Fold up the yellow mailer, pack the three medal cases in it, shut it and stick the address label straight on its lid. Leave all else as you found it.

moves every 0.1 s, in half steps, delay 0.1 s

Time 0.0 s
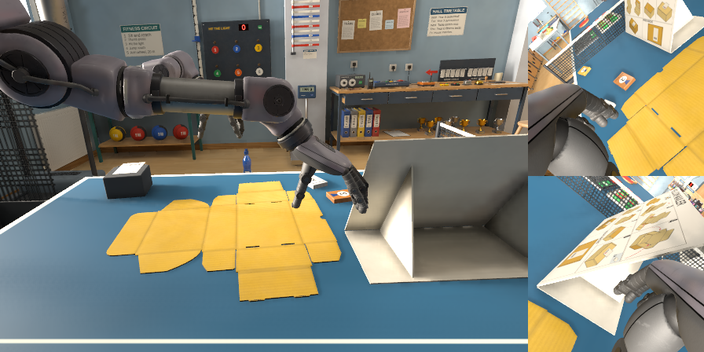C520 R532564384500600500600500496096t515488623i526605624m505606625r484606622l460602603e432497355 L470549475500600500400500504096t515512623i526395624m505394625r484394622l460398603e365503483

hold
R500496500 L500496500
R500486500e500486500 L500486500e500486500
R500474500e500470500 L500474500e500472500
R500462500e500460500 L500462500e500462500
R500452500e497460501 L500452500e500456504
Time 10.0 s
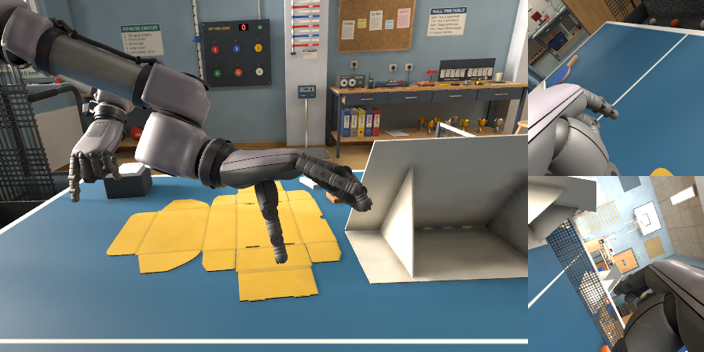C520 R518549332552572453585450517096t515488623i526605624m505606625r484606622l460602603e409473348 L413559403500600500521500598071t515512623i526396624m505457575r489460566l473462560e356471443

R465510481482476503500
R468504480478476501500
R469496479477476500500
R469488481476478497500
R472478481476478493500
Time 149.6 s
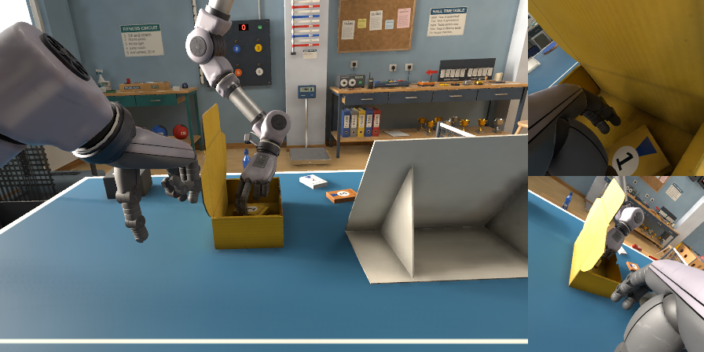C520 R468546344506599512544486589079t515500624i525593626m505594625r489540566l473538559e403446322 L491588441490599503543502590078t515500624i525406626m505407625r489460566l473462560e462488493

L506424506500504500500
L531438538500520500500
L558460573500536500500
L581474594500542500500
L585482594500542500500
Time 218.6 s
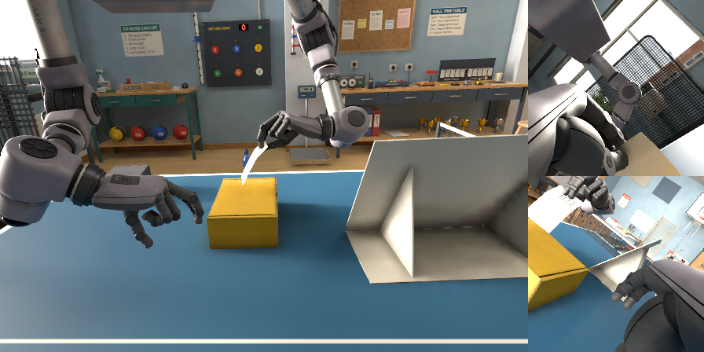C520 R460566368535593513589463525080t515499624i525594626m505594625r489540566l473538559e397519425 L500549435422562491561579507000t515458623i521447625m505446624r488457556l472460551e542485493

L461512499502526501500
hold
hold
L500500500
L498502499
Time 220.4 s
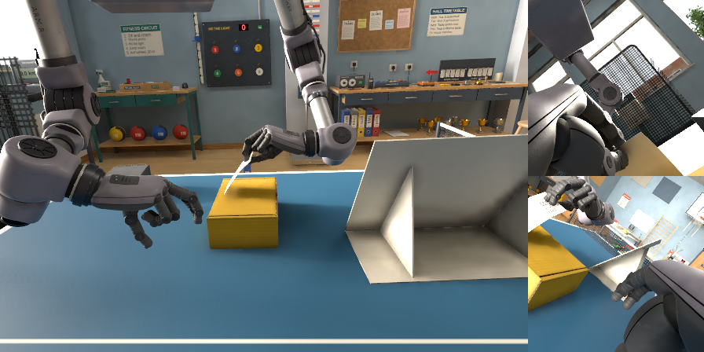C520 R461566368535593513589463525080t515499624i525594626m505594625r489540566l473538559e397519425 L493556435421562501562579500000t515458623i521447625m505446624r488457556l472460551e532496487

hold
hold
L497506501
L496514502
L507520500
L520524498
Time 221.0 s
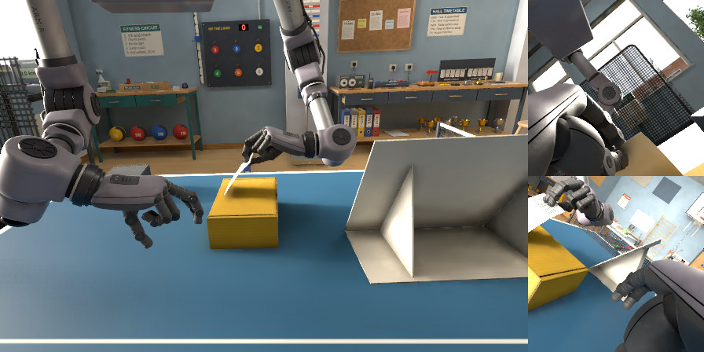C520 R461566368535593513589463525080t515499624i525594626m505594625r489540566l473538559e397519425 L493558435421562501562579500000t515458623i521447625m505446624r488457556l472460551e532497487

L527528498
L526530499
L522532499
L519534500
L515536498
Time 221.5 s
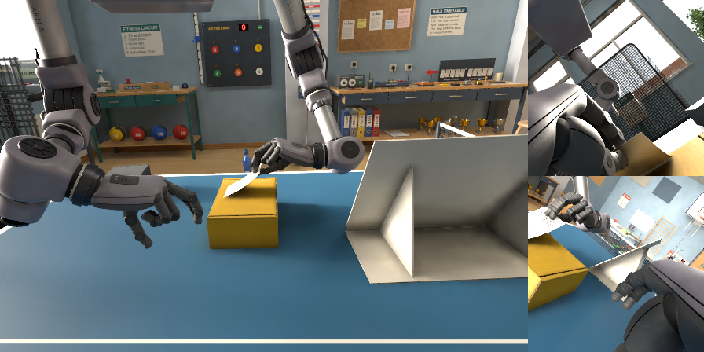C520 R461566368535593513589463525080t515499624i525594626m505594625r489540566l473538559e397519425 L499565435421561501561579501000t515458623i521447625m505446624r488457556l472460551e533501481

L513534498
L507522500
hold
hold
hold
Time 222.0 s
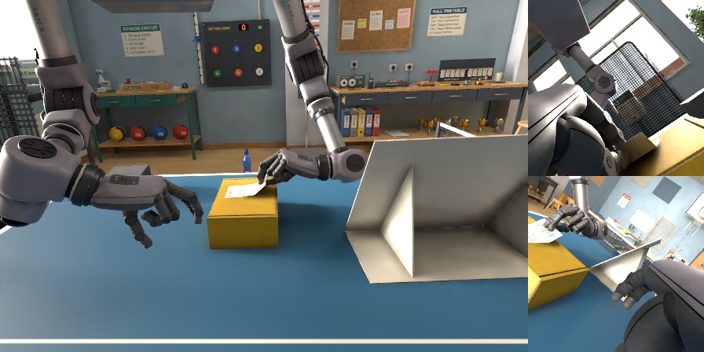C520 R460566368535593513589463525080t515499624i525594626m505594625r489540566l473538559e397519425 L502572435421561501561579501000t515458623i521447625m505446624r488457556l472460551e533504476

L497496501500500488500t501496499i500505498m500502499
L493494500501500479500t500499500i500501500m500501500
L493494500498500476500t500501500i500499500m500499500
L493494500498500476500i500499500
L493494500498500476500t500501500i500499500m500499500
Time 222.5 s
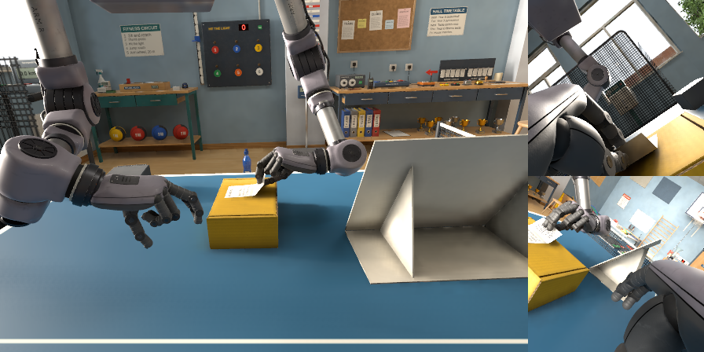C520 R461566368535593513589463525080t515499624i525594626m505594625r489540566l473538559e397519425 L501571435429571502571571500000t515459624i521447625m505446624r488457556l472460551e534500481

L493496500498500476500t500501500i500498500m500498500
L491498499498502476500t500506500i500495500m500495500
L491498499500502477500t500512500i501490500m500491500r500502504l500501504
L491498499498500476500t500517500i501488500m500488501r500503506l501503505
L491500499498500476500t500520500i501488500m500487501r500503507l501502506
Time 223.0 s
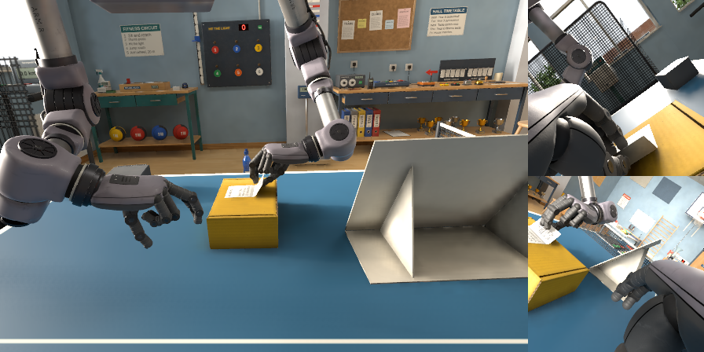C520 R460566368535593513589463525080t515499624i525594626m505594625r489540566l473538559e397519425 L499571435447585502585553499010t515465624i522441625m505440624r488458557l472460552e537494488

L490500501498500476500t500520499i501488500m500488501r500501505l500501505
L490500501498500476500t500519498i501489500m500489500r500500503
L490502501498502476500t500518498i501489500m500489500r500500502
L491502499500502477500t500515498i501491500m500492500
L491502499498500476500t500508499r500500501
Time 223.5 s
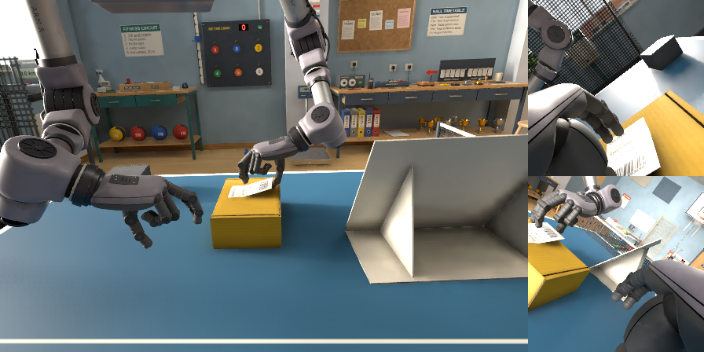C520 R460566368535593513589463525080t515499624i525594626m505594625r489540566l473538559e397519425 L497572435468595501595532498058t515494622i523422625m505420625r489460565l473462559e536489493

L490504501498500476500t500502500
L489506503500502477500t500497501
L490506501500502477500t501494501
L490506501498500476500t501493501
L490508501498500476500t500493501
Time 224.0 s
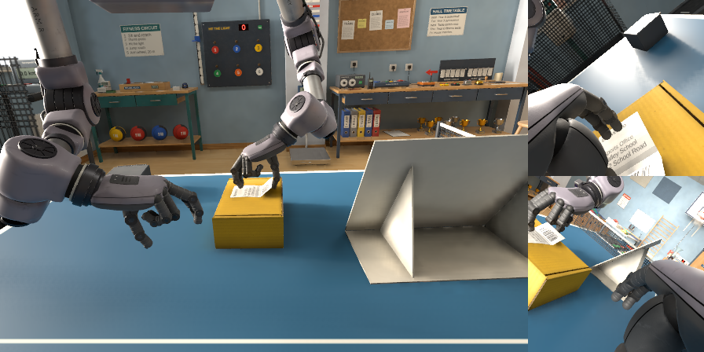C520 R461566368535593513589463525080t515499624i525594626m505594625r489540566l473538559e397519425 L496573435490600501599510496068t515499622i524416625m505416625r489460566l473462559e533487496

L490508501498500476500t500494501
L491508499499502478500t500495500
L494506499498502487500t500495500
L497504498500500496500t499495500
hold
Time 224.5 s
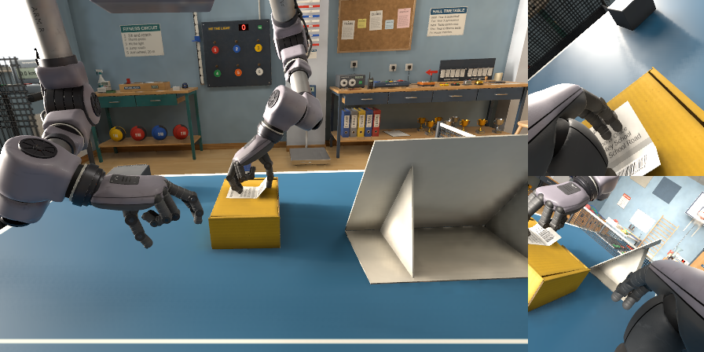C520 R461566368535593513589463525080t515499624i525594626m505594625r489540566l473538559e397519425 L494575435510599500599490496059t516491623i524417625m505417625r489460566l473462559e525487499

Lt499496501
hold
Li500499501
Li500498501m500498501
L501504498t499501500i501494500m500494500
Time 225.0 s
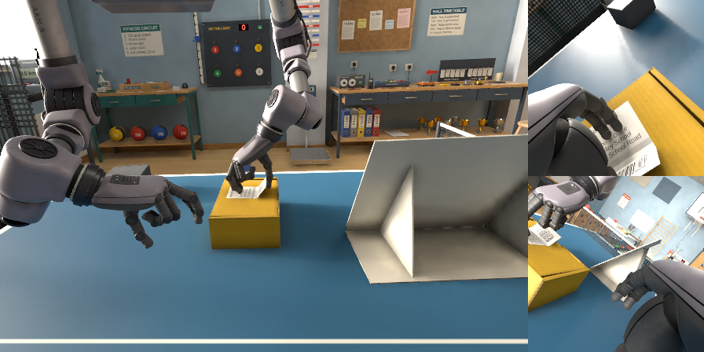C520 R461566368535593513589463525080t515499624i525594626m505594625r489540566l473538559e397519425 L495575435511599500599489496059t515490624i524416625m505416625r489460566l473462559e524488499

Lt499506501i501489500m500491500
L501504498t499512500i502484499m500486499
L498504499t499517499i502479498m500483499
L498504499t499519498i502479497m500483499
L496504500t500510499i501485496m500487499
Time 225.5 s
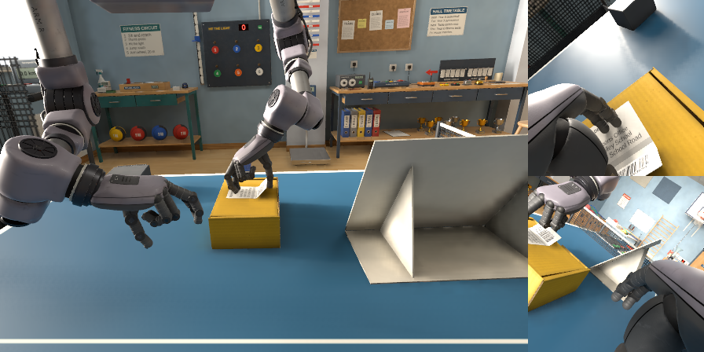C520 R461566368535593513589463525080t515499624i525594626m505594625r489540566l473538559e397519425 L495575435510600500599490496080t515498625i525404626m505404624r489460566l473462559e525488498

Lt500502500i500502500m500489500
L495504501t500498501i499508502
hold
L495504501m500496501
Li500496498m500498501
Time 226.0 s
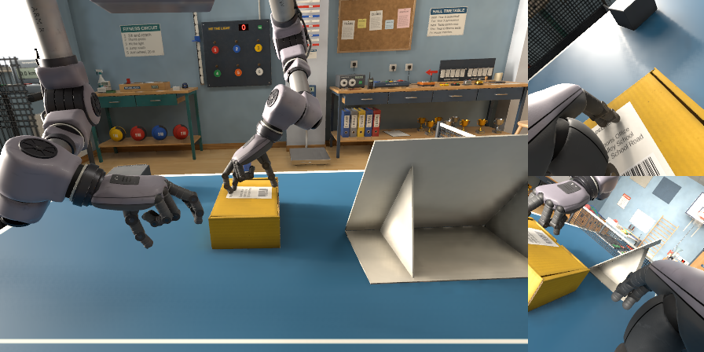C520 R461566368535593513589463525080t515499624i525594626m505594625r489540566l473538559e397519425 L494574435510600500599490496094t515508624i525402627m505395624r489460566l473462559e524488499

L495504501i500496498
L487504502m500498501
L483504501m500498501
L506504501m500498500
L538506500
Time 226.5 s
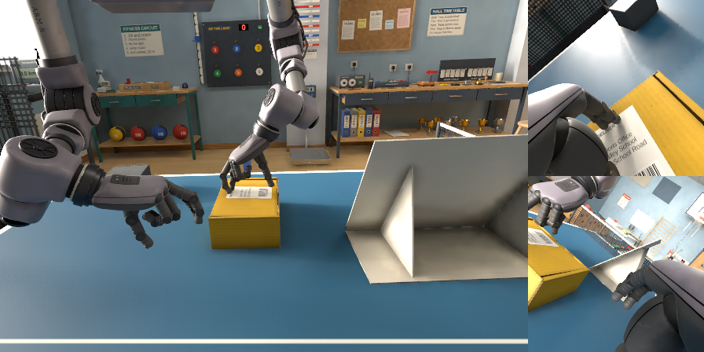C520 R461566368535593513589463525080t515499624i525594626m505594625r489540566l473538559e397519425 L492574435510600500599490496091t515507624i525402627m505399626r489460566l473462559e521488499

L558506498
L562506498m500504501
L562506498m500505501
L561506500m500507501
L562506498m500508501
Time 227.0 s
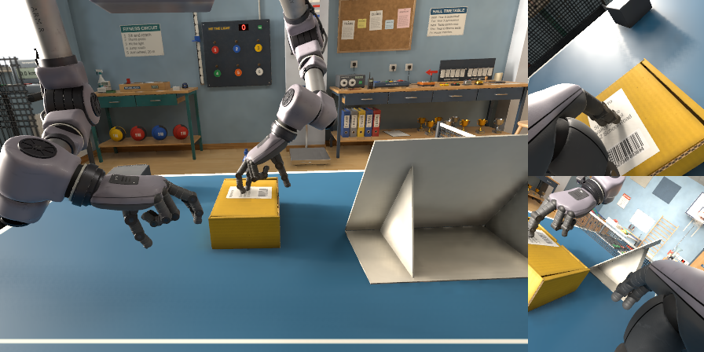C520 R460566368535593513589463525080t515499624i525594626m505594625r489540566l473538559e397519425 L504575434509600500599491496094t515507624i525402627m505393625r489460566l473462559e537485496

L558506498m500507501
L539504498m500507501
Lm500506501
L504504500
hold
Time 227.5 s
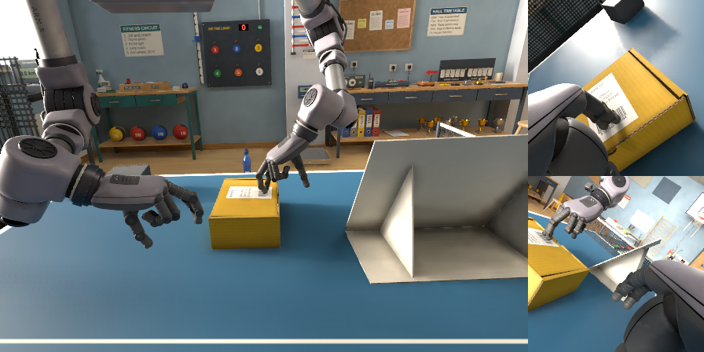C520 R461566368535593513589463525080t515499624i525594626m505594625r489540566l473538559e397519425 L515575434510600500599490496091t515507624i525402627m505400625r489460566l473462559e549481492

L504500500t500503500i501494499m500500501
L504478500501500503500t500505499i501492498m500496501
L507456500501500510500m500495501
L514446499501500522500m500495499
L517450499500500531500m500497499
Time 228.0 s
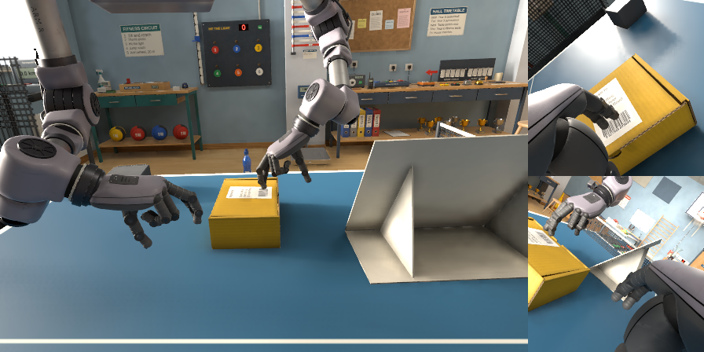C520 R460566368535593513589463525080t515499624i525594626m505594625r489540566l473538559e397519425 L515570434506600500600494496096t515511623i526395625m505397626r489460566l473462559e554476491

L519454500501500536500
L517460499503500534500
L511476497501500522500
hold
hold
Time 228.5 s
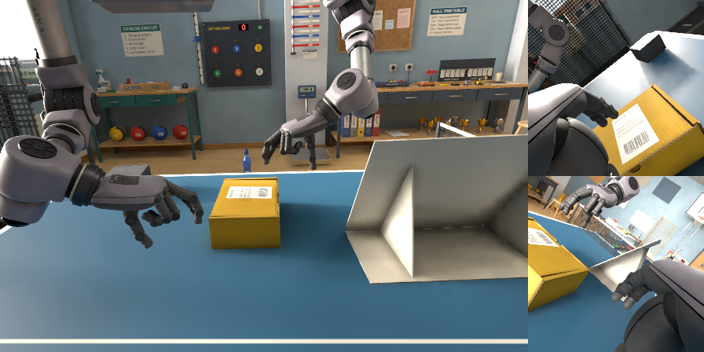C520 R461566368535593513589463525080t515499624i525594626m505594625r489540566l473538559e397519425 L518559433480598501598520496096t515512623i526395624m505394625r489460566l473462559e566467486

hold
hold
hold
hold
hold
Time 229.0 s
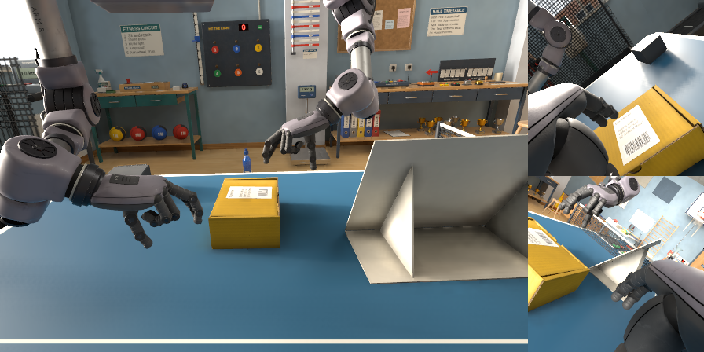C520 R461566368535593513589463525080t515499624i525594626m505594625r489540566l473538559e397519425 L518559434479598501598521496096t515512623i526395624m505394625r489460566l473462559e566467486

hold
hold
hold
hold
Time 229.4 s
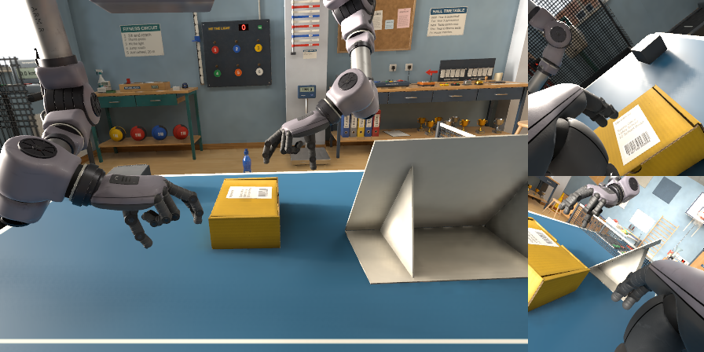C520 R461566368535593513589463525080t515499624i525594626m505594625r489540566l473538559e397519425 L518559434479598501598521496096t515512623i526395624m505394625r489460566l473462559e566467486

hold
hold
hold
hold
hold
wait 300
done
